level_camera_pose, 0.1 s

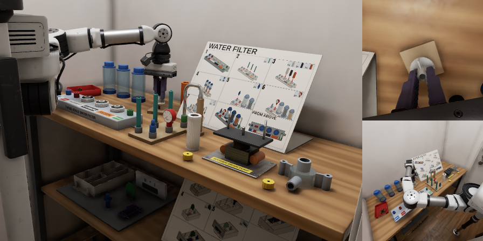R -66 299 1228, 0 100 0, -93 0 38, 14. Base. Camera 365, 1 31 95, 100 -5 0
R484575557500600500407500538014 B500500500

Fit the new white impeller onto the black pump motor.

R484563557500600500407500538007
